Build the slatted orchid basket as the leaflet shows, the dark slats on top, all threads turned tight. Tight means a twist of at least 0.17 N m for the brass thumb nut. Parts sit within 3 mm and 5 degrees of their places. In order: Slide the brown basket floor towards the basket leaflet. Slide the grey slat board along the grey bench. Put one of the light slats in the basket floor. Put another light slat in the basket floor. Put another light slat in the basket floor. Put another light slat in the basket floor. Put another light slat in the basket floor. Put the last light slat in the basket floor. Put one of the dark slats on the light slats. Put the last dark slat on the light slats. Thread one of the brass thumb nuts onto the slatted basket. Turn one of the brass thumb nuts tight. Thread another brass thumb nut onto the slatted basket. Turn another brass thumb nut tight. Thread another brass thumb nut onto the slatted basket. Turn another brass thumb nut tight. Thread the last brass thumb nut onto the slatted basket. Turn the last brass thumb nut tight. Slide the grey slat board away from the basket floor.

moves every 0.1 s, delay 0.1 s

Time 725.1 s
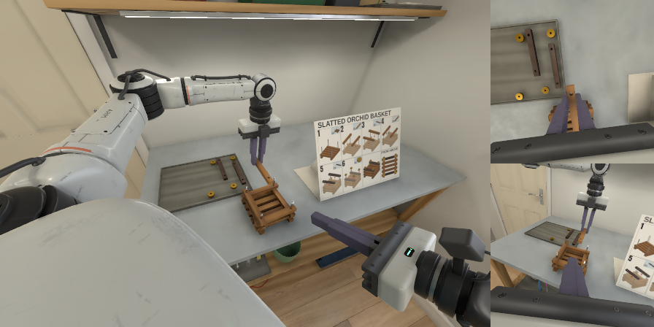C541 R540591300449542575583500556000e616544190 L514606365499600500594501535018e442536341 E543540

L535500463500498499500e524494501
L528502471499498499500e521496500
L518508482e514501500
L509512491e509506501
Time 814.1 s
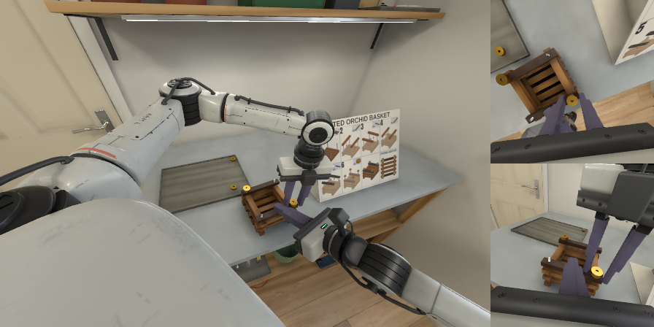C541 R524613323449541576583500556000e604570214 L538615327499600500599501516034e465539341 E543540

L500500501500446500466
L500499500500466500500
L500500500500488500500
hold
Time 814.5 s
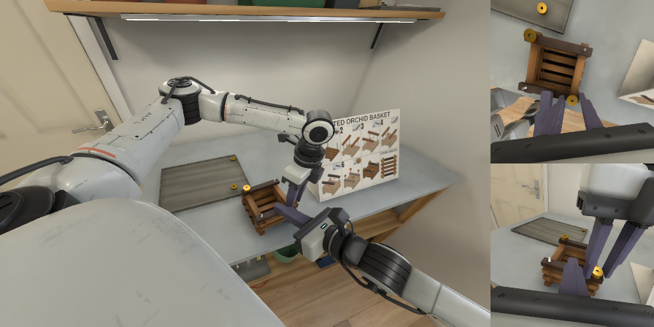C541 R524613323449541576583500556000e604570214 L538615327499600500570500571033e465539341 E543540

hold
hold
L500501501500504500500
L500501501500523500500
L500501501500544500500e500500500
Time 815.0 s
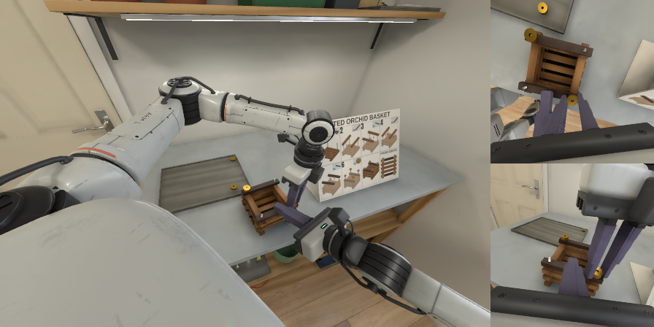C541 R524613323449541576583500556000e604570214 L538615327499600500572500569024e465539341 E543540

L500501501500554500500
L500501500499556500500
L500501500499557500500e500500500
L500501501500557500500
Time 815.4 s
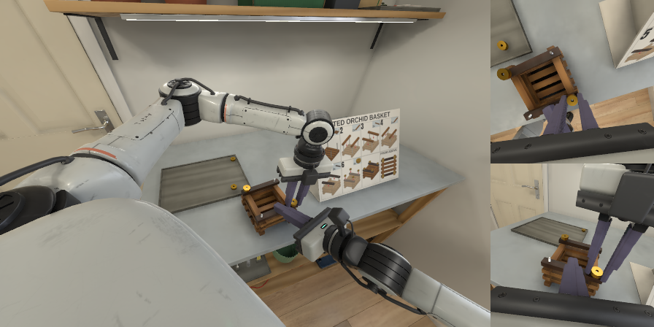C541 R524613323449541576583500556000e604570214 L538615327500600500600500503024e465540341 E543540

L500501501500556500500
L500501501500556500500
L500501501500556500500e500500500
L500501501500556500500
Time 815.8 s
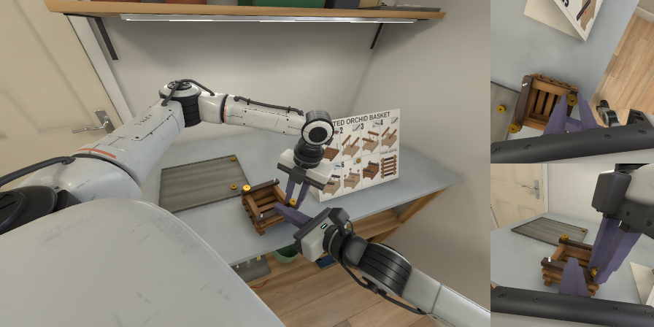C541 R524613323449541576583500556000e604570214 L538615327500600500568500427024e465540341 E543540

L500501501500557500500
L500501501500557500500e500500500
L500501501500556500500
L500501501500556500500
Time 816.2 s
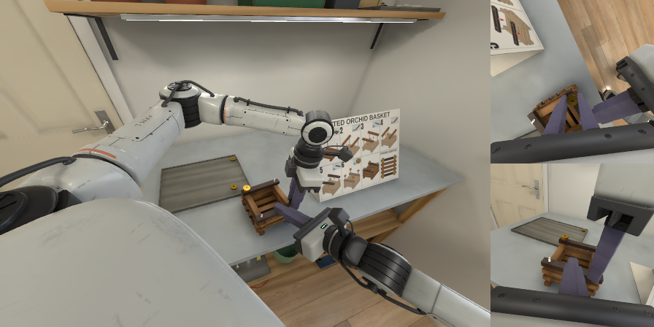C541 R524613323449541576583500556000e604570214 L538615327500600500490500401024e465540341 E543540

L500501501500556501500
L500501501500556501500e500500500
L500501501500556500500
L500501501499556500500
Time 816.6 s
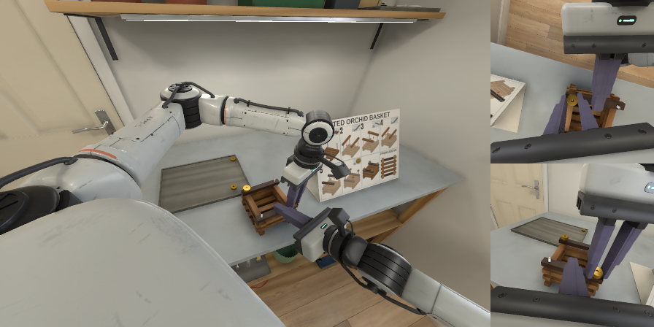C541 R524613323449541576583500556000e604570214 L538615327500600500419500442024e465541341 E543540

L500501501499557500500e499498500
L500501501500555500500
L500501501500543500500
L500501501500531500500
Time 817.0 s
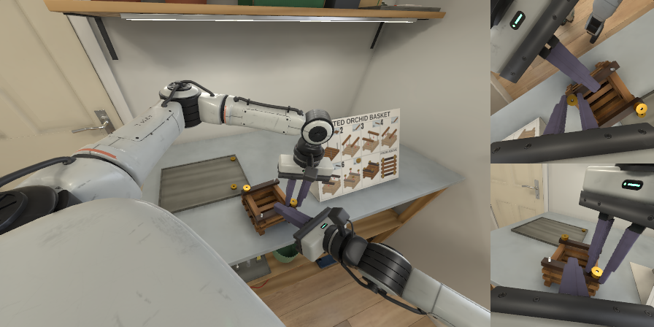C541 R524613323449541576583500556000e604570214 L538615327500600500402500521024e465541341 E543540

L500501501500526500500
L500501501500525500500
L500501500500525500500
L500501500500525500500e500499500
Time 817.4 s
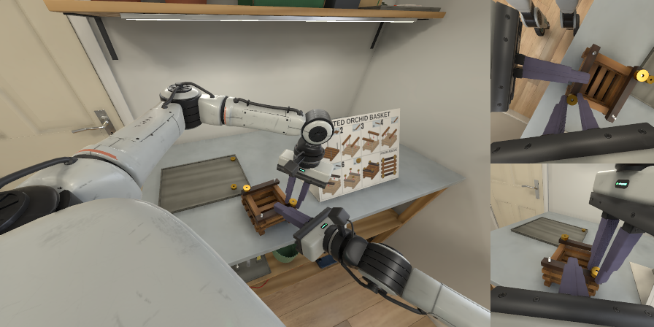C541 R524613323449541576583500556000e604570214 L538615327500600500420500560024e465542341 E543540

L499501500500525500500
L500501500500525500500
L500501500500525500500
L500501501500523500500
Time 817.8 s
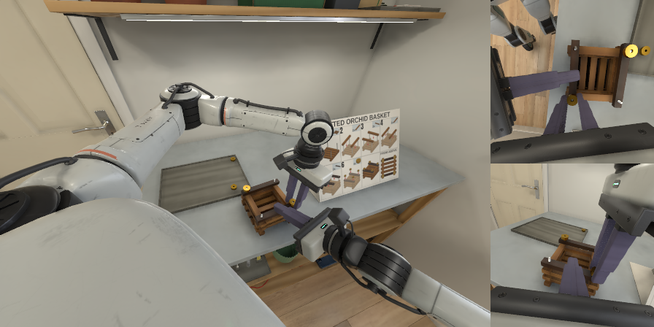C541 R524613323449541576583500556000e604570214 L538615327500600500447500585024e465542341 E543540

L500500501500515500500
hold
hold
L500500501500501500511
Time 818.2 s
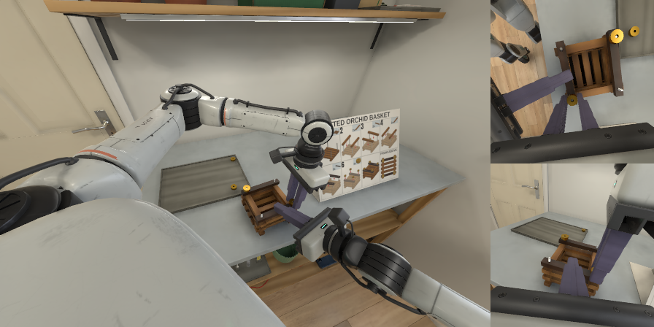C541 R524613323449541576583500556000e604570214 L538615327500600500467500594024e465542341 E543540

hold
hold
L500500500
hold
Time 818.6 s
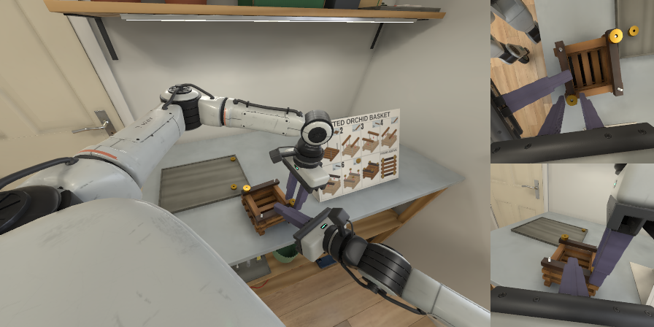C541 R524613323449541576583500556000e604570214 L538615327500600500467500595035e465542341 E543540

hold
hold
L500491500
L499481501500498500500e498489500
L493480505500491500500e493486500
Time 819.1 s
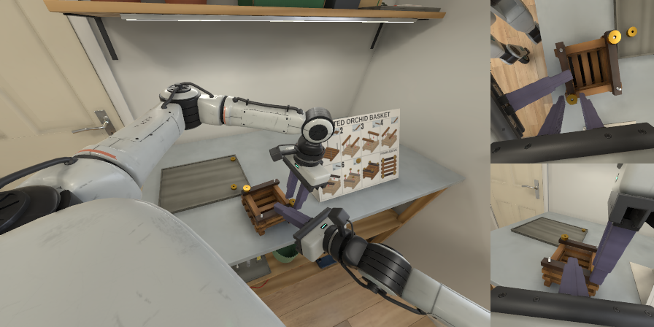C541 R524613323449541576583500556000e604570214 L538612327500600500467500595035e464542341 E543540

L484486511500484500500e485491501
L474494518500474501500
L467498523500465500500
L460500527500459500500
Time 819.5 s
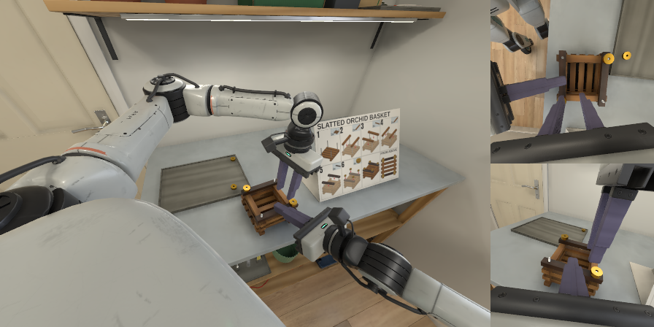C541 R524613323449541576583500556000e604570214 L530607333500600500440499580035e457538341 E543540

L455500530500454500500
L454500531500452500500e455500494
L454501531500452501500e459501492
L455502530500452501500e461503490
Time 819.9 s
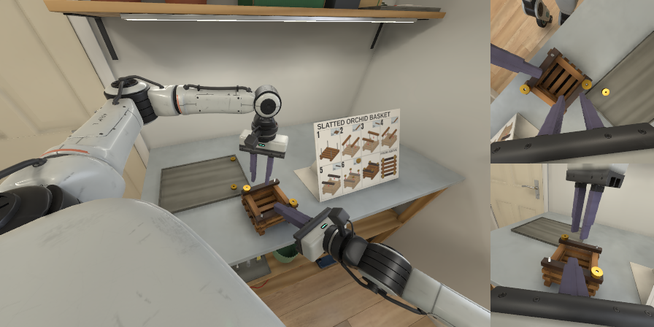C541 R524613323449541576583500556000e604570214 L511607346500600500403500523035e438539340 E543540

L456505529500454500500e466503489
L462515525500461500500
L470527520500470501500
L481536514500480501500
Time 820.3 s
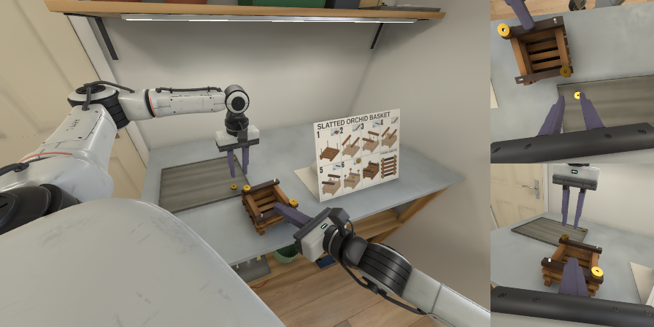C541 R524613323449541576583500556000e604570214 L493612358500600500408500460035e422541336 E543540

L490539508500489501500
L496532504501495500500
L499522501
L500511500
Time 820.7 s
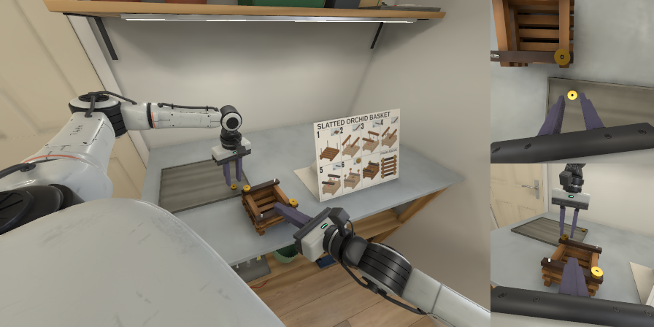C541 R524613323449541576583500556000e604570214 L489626361500600500416500446035e420545335 E543540

L500504500
L501501500
hold
hold
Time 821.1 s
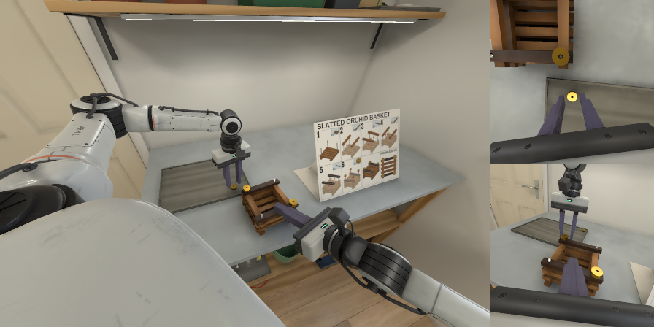C541 R524613323449541576583500556000e604570214 L489628361500600500415500447035e420546335 E543540

hold
L500506501
L500512501
L500514500
L500511500
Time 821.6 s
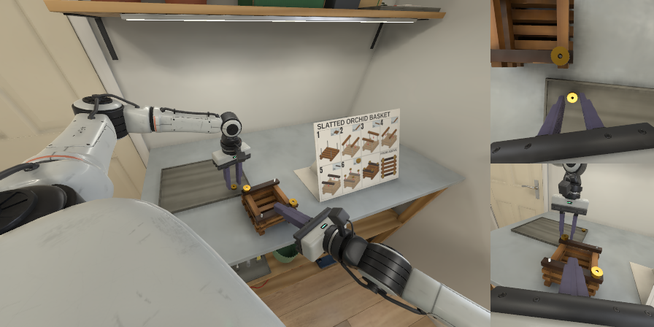C541 R524613323449541576583500556000e604570214 L489631361500600500415500447035e420546335 E543540

L500506501
L500503501
hold
L500501500
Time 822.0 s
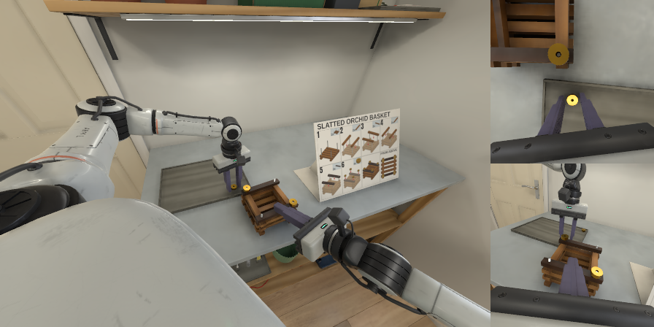C541 R524613323449541576583500556000e604570214 L489634361500600500415500447035e421547335 E543540

L500501500499500500465
hold
hold
hold
